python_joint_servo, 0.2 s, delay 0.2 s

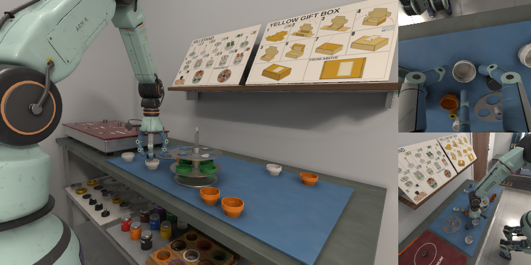R joints -30 26 106 -8 40 -17, 394 237 66, 0 0 -100, 61 79 -1, 62, tips 0 -39 147, 34 19 147, -34 19 146. Torso joints 230. Base. Camera -63 -448 291, 72 68 -17, 69 -72 2
arm.servo_j([-0.520, 0.454, 1.854, -0.134, 0.696, -0.296])
arm.gripper.move(0.062)
arm.move_thumb(0.000, -0.039, 0.147)
arm.move_index(0.034, 0.019, 0.147)
arm.move_middle(-0.034, 0.019, 0.146)
torso.move(0.230)
base.move(0.000, 0.000, 0.000)

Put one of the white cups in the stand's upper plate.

arm.servo_j([-0.515, 0.474, 1.863, -0.137, 0.659, -0.295])
arm.move_thumb(0.000, -0.040, 0.147)
arm.move_index(0.034, 0.020, 0.147)
arm.move_middle(-0.033, 0.019, 0.146)
